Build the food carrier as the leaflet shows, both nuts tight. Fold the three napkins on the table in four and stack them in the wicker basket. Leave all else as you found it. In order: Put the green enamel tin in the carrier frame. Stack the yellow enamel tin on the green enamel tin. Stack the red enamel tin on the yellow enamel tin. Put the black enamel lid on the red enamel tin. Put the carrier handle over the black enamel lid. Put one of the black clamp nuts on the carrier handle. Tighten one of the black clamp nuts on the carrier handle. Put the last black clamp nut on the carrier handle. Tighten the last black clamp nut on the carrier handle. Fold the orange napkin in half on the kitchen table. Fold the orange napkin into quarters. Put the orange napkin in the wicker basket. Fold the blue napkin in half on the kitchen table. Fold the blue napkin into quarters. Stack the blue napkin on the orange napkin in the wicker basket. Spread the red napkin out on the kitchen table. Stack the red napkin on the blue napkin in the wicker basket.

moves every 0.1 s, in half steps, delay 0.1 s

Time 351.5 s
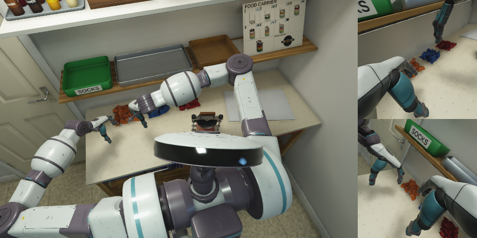C555 R437743422501600500438500578104t522499654i530622655m506623655e564663429 L391766416530595497493499400103t522502653i530380655m506376654e348703280

R485580524501496502500t499510500i500490500m500489500e488546502 L490544531502492512500t499489500i500509500m500511500
R484578527501496502500t500511500i500490500m500489500e488550502 L492544531500490513500t499489500i500510500m500511500
R486576531t500511500i500489500m500489500e487550500 L493542532500490513500t500489500i500511500m500511500
R485576535500498500500t500511500i500489500m500489500e487550500 L491544535502490512500t500489500i500511500m500511500
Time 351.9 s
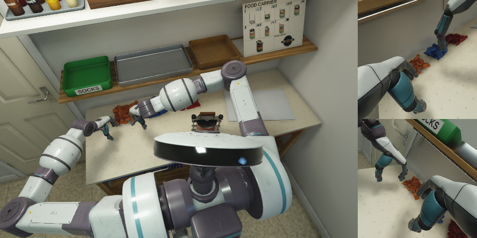C555 R434759428500600500435500576078t521511653i530609655m506610655e561673430 L389776422523597499500499400077t521489653i530392655m506390654e350708286

R482574538501496502500t500509500i500489500m500489500e485546499 L489540536503492514500t500489500i500511500m500511500
R481574541501496502500t500508500i500489500m500489500e484544497 L489542536500492513500t500491500i500511500m500511500
R480570543501496502500t500508500i500489500m500489500e482544496 L490540538500490513500t500492500i500511500m500512500
R478566546501496502500t500508500i500489500m500489500e479542495 L491538539500490513500t500492500i500511500m500512500
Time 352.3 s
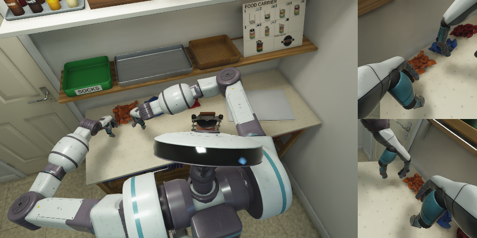C555 R430775436501600500434501575053t521522653i530595655m506596655e557683430 L386785430515599500506499400051t521477653i530406655m506404654e352715293

R479566548501496502500t500509500i500494500m500490500e476542494 L491540539500492513500t500492500i500511500m500512500
R477562553501496502500t500503500i500494500m500495500e474540492 L489536540502492510500t500493500i500505500m500505500
R475560556501496502500t500503500i500496500m500496500e471538491 L489536540502492510500t500498500i500504500m500505500
R474554558501496502500t500501499e467536491 L490536542501494508500t500497500
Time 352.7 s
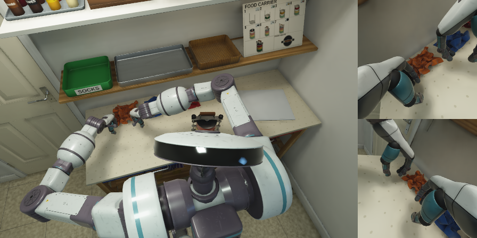C555 R425789446501600499431501572036t521530653i530586655m506585655e552691428 L383793439507600500512500401031t521468653i530416655m506416655e356721301

R472548565501496502500t501507498i500495499m500497499e464532489 L488532545501494508500t500499500i500503500m500502500
R471542568501496502500t501500500i500499500m500499500e458528490 L487528547499492509500t501494499i500506499m500503499
R471536568t500500501e457526488 L487526547499492509500t500499500i501500500m499500500
R476524557503498501500i500502500m500501500e462520488 L491518539i500499500m499500500
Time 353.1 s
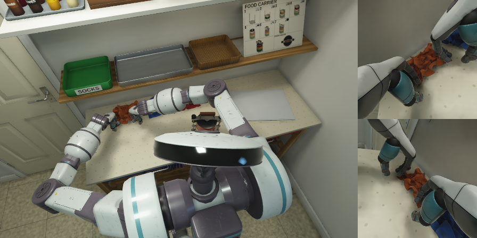C555 R419799460501600499429501570029t522533653i530582654m506583654e543697426 L380800448502600500518499402025t522465653i530421654m506419654e360727310

R482512545i500501500 L494508530m500499500
R490502525 L495500517
hold
hold
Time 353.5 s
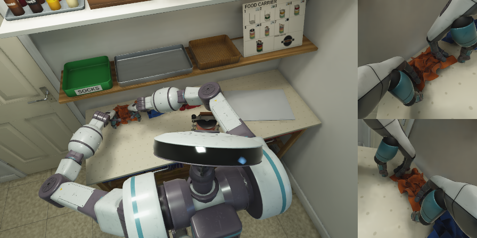C555 R416802468500600500428501570032t521532654i530584655m506584654e537701424 L379802454500600500519500402027t521466653i530419654m506418654e363729316

hold
hold
hold
hold
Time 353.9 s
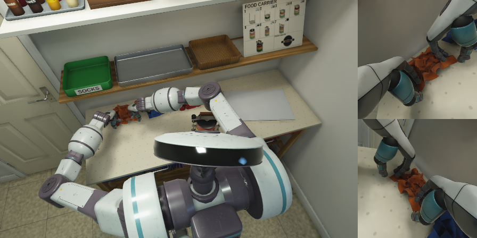C555 R416802468500600500429500570032t521532654i530584655m506584654e537701424 L379802453500600500519500402027t521466653i530419654m506418654e363730316

R499506509 L498506505
R499512515 L497512510
R500518513 L499518509
R500518506 L499518504
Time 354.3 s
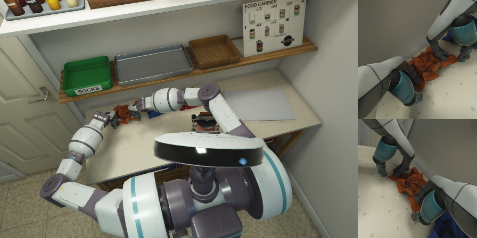C555 R416803469500600500428500570032t521532654i530584655m506584654e536702423 L378803454500600500519500402027t521466653i530419654m506418654e364730317

R501516502 L501516502
R500514500 L500510500i500499500
L500506500
hold
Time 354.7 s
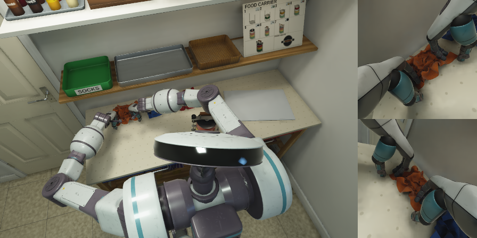C555 R416806470500600500429500570031t521532654i530583654m506584654e535704423 L379806455500600500519500402027t521466653i530419654m506418654e365732317

hold
Rt500500499i500501500
hold
R499506498t500501499i501502500
Ri501502501m500500501
hold
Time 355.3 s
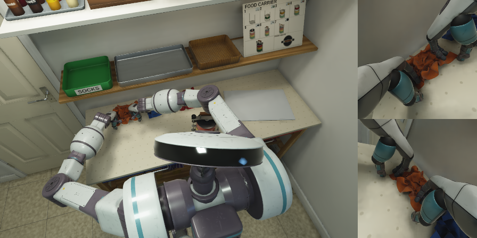C555 R416806470500600500429499570031t521532653i530583654m506584654e535704423 L379806455500600500519500402027t521466653i530418654m506418654e365732317

Rt500500501
Ri500502501
L500504500
Rt500502500i500497500m500496500 Lt500497500i500503500m500503500
R499506498t500506500i500494500m500494500 Lt500495500i500504500m500504500
hold
Rt500505500i500494500m500494500 Lt500495500i500505500m500504500
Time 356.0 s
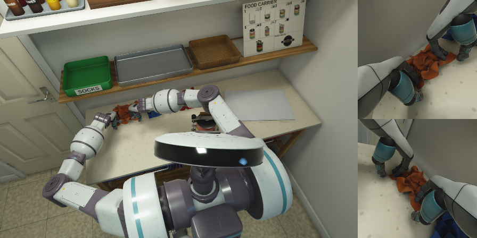C555 R416806470499600501429499570029t522533654i530582655m506582655e536704423 L379806455500600500519500402026t521465653i530419655m506419654e365732317

Rt500505499i500498499m500494499 Lt500495500i500505500m500504500
Rt500505499i500498499m500494499 L498504501t500495500i500505500m500504500
Rt500505500m500494499 Lt500495500i500506500m500504501
Ri500499500m500495500 Lt500495500i500507500m500504501
